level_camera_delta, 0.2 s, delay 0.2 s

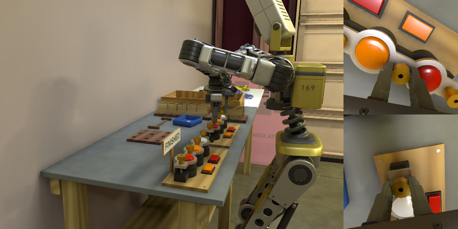R 257 327 1541, 0 100 0, 96 0 -27, 25. L 195 330 1359, 0 100 0, -7 0 -100, 25. Base. Camera 417, 0 22 97, 100 0 0

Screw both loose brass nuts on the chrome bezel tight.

R500500500500506500494 L499499499500505500494 B500500500
